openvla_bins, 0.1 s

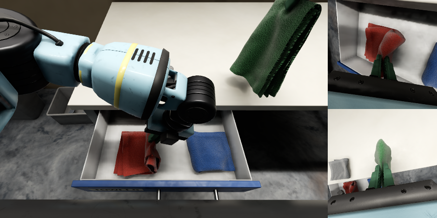R 277 -224 324, 0 22 98, 100 0 1, 8. L -28 87 451, -44 50 75, 90 25 36, 8. Base. Head 0 56. Camera 1206, 0 -56 -83

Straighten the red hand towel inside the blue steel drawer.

128 128 128 128 128 128 9 134 132 135 129 126 129 10 128 128 128 128 128
